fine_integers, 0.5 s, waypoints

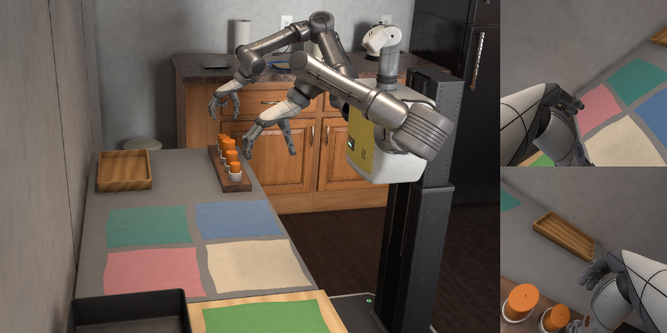R 482 -476 194, 0 0 -100, 99 -14 0, 60, tips 12 13 134, 25 88 135, 7 89 135, -11 43 71. L 493 259 323, 0 0 -100, -100 0 0, 104, tips 9 10 133, 25 -112 135, 7 -113 135, -11 -113 131. Base. Camera 862 1627 853, -21 -90 -38, -98 22 3
48238,-47585,19373,-23695,-20584,6,5965,1233,1256,13412,2524,8831,13543,707,8852,13523,-1072,4324,7128,49327,25881,32266,-22208,22216,-23,10370,877,991,13309,2491,-11246,13485,650,-11256,13531,-1137,-11318,13131,0,0,0

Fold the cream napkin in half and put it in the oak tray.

48252,-47572,19403,-23699,-20585,-6,9065,965,-547,13427,2477,10722,13631,659,10588,13586,-1219,6147,11521,49266,25891,32370,-22213,22214,-23,10370,877,991,13309,2492,-11246,13485,650,-11256,13531,-1137,-11318,13131,2,-1,-1
